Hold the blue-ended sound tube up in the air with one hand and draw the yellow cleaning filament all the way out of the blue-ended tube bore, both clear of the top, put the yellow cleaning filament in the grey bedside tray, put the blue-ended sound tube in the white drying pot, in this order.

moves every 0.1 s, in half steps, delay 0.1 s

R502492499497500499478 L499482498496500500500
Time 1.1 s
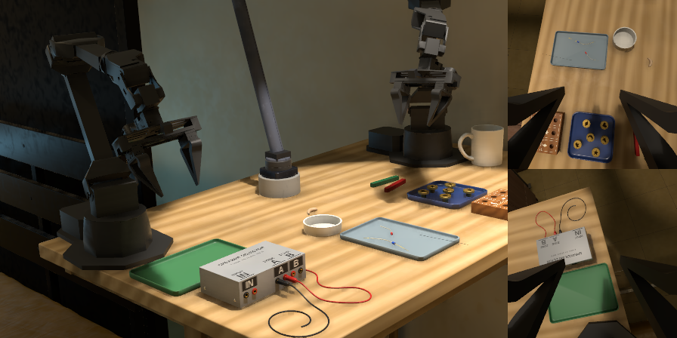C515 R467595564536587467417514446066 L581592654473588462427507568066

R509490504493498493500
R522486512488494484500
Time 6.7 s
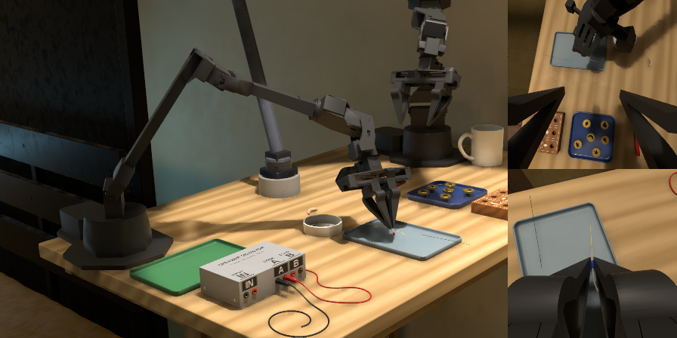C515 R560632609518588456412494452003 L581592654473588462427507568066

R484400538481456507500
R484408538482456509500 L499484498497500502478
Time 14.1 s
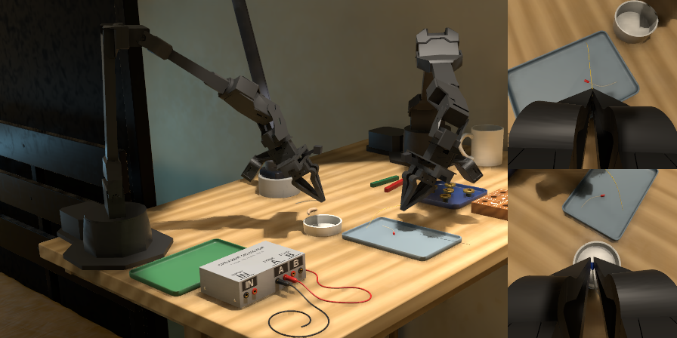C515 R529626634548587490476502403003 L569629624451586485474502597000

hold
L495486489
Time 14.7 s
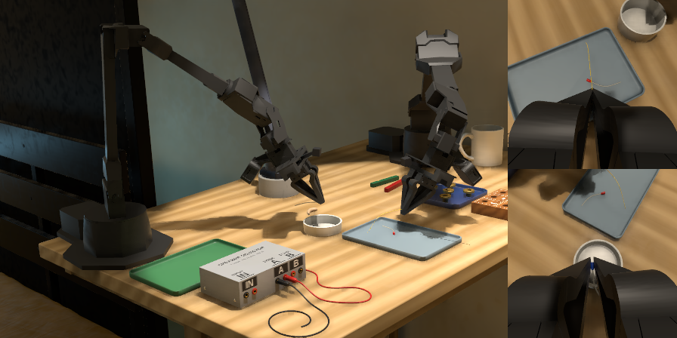C515 R529627634548587491475503403003 L569631623451586484473503596000

L507528470
L510516470
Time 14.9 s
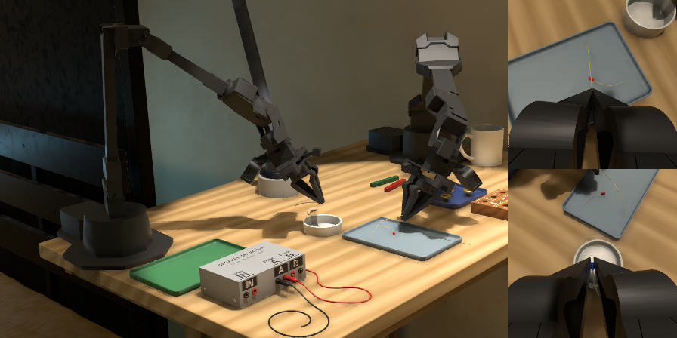C515 R529627634548587491475503403003 L570634622452586484472502596000

L509504476497498499514
L506494482
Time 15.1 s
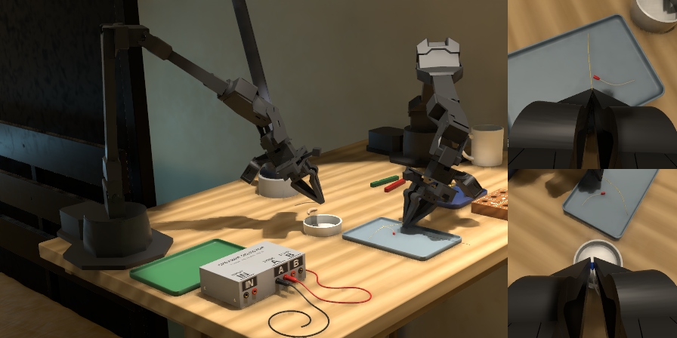C515 R529627634548587491475503403003 L570637620452586485472501596000

hold
hold
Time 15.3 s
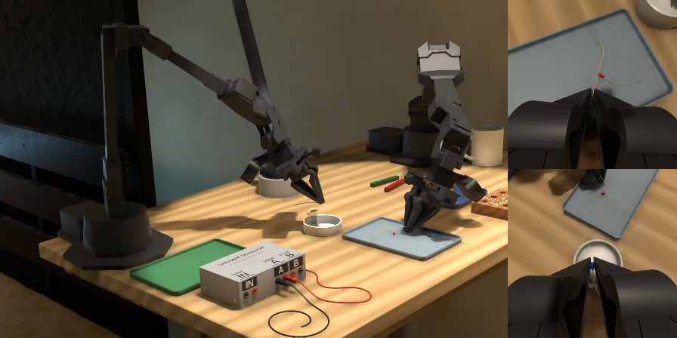C515 R529627634548587491475503403003 L571639619452587485471501596012

L501484490
hold
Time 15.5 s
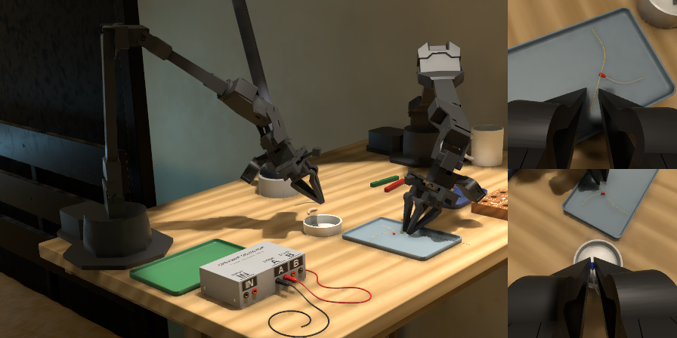C515 R529627634548587491475503403003 L571639619452587485471501596014

hold
R512482497501502494500 L500456488494498501500
R522490494501502497500 L501426490490498504500
R537496491 L505394504
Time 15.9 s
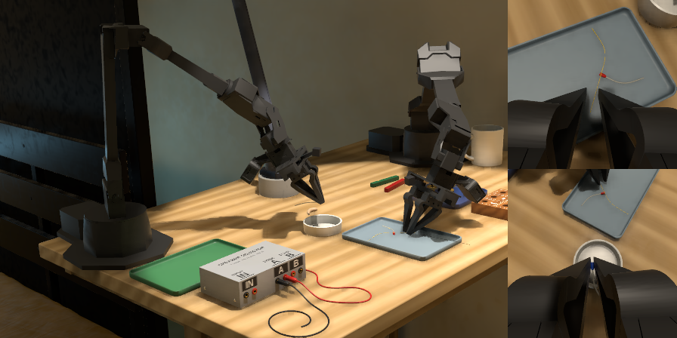C515 R529627634548587491475503403003 L571639619452587485471501596014

R548508490500500496500 L509362523
R539528490499500498500 L514338550
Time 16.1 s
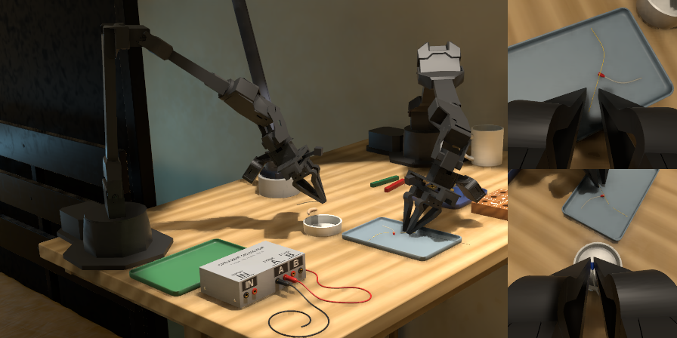C515 R531627633548587490475503403003 L571637620452587486471500596014

R527542490 L519338573486500504530
R516548492499500498500 L521364576
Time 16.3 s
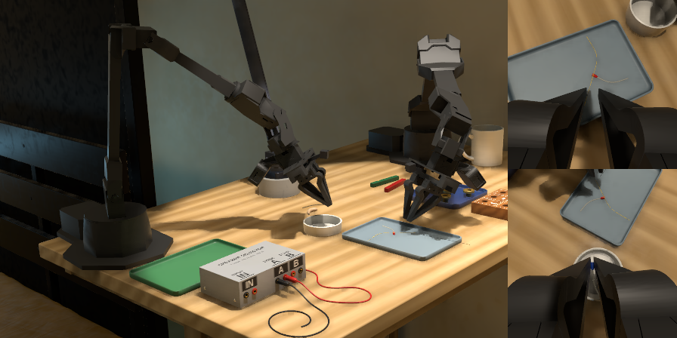C515 R533628632548587490475503403003 L572631622452587485471500596014

R513546494 L521392565
R505540497 L515420540
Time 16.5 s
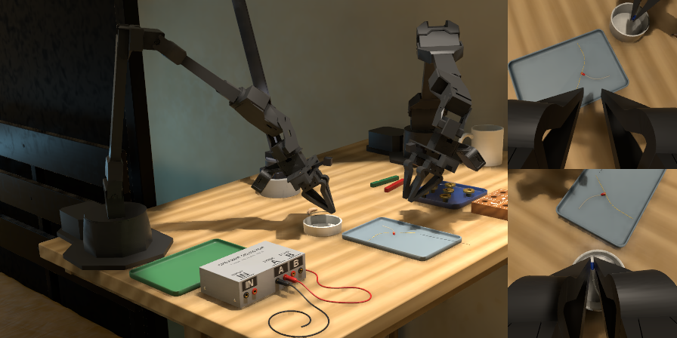C515 R535632632548587490475503403003 L573623629452586485471501596026

R503532498 L510438520
R502524499
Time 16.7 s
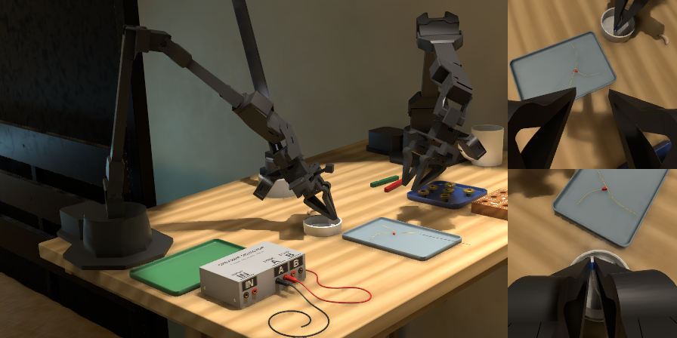C515 R535636632548587490475503403003 L574619633451586485471501596043

R502516499499500498510
hold
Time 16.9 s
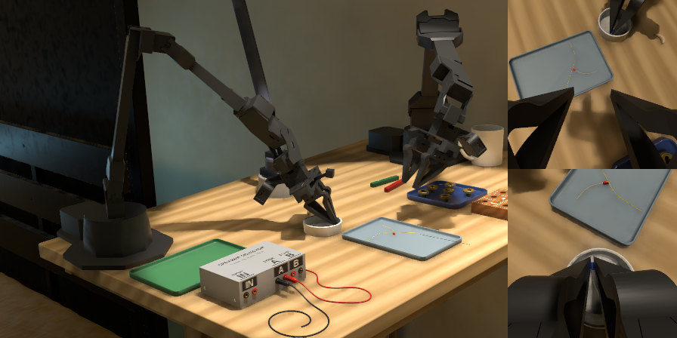C515 R535638632548587490475503403004 L575619634451586485471501596044

hold
hold
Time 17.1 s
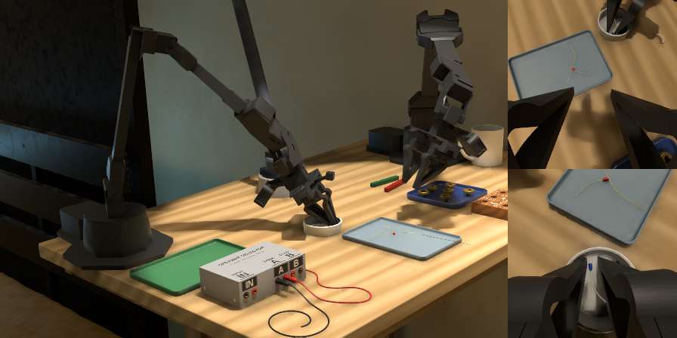C515 R535639631548587489474502403013 L575619634451586485471501596044

R504494502
R509468504501500494500
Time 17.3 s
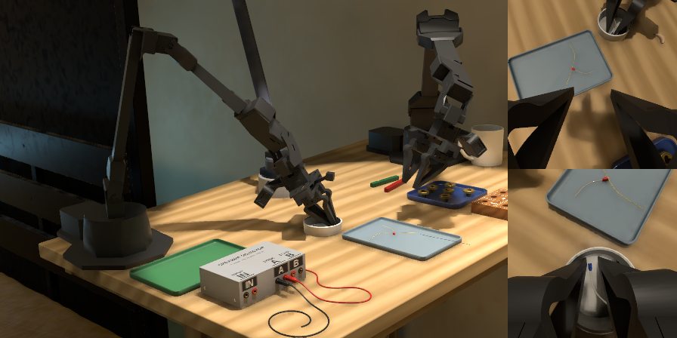C515 R535639631548587489474502403013 L575619634451586485471501596044

R516436507503500489500
R510404508
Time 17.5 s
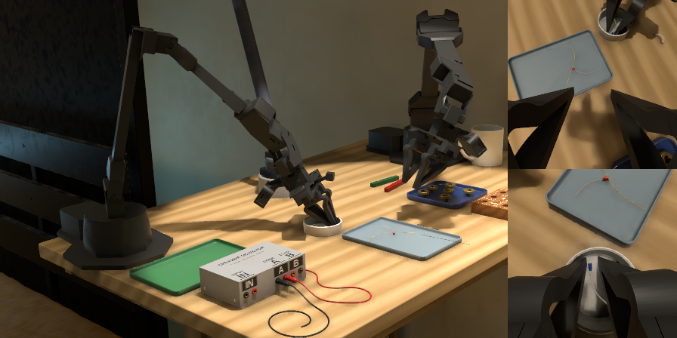C515 R535639631548587489474502403013 L575619634451586485471501596044

R497374511503498486500
R466364514504498491500
